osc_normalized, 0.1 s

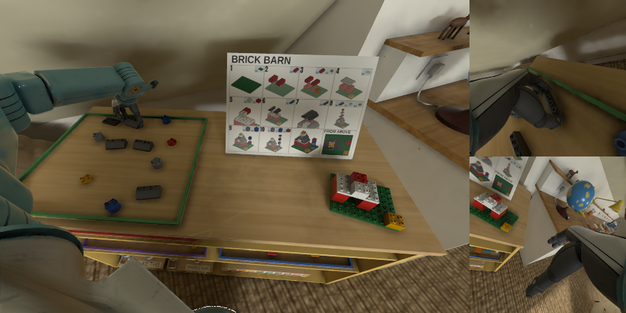R 455 -355 199, 0 0 -100, 100 0 0, 96, tips 15 -12 123, 21 106 124, 4 106 125. L 493 671 20, 0 1 -100, 14 -99 -1, 58, tips 15 -12 124, 24 -85 126, 7 -85 125. Base. Head 32 49. Camera 229 41 457, 56 35 -75, 53 -85 0

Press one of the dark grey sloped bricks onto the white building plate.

[0.000, 0.000, 0.000, 0.000, 0.000, 0.000, -1.00, 0.000, 0.000, 0.000, 0.000, 0.000, 0.000, 0.000, 0.000, 0.000, 0.000, -0.001, 0.034, 0.000, 0.000, 0.000, 0.11, 0.000, -0.006, 0.000, 0.000, 0.006, -0.001, 0.000, 0.008, 0.000, 0.000, 0.000, 0.000, 0.000, 0.000]
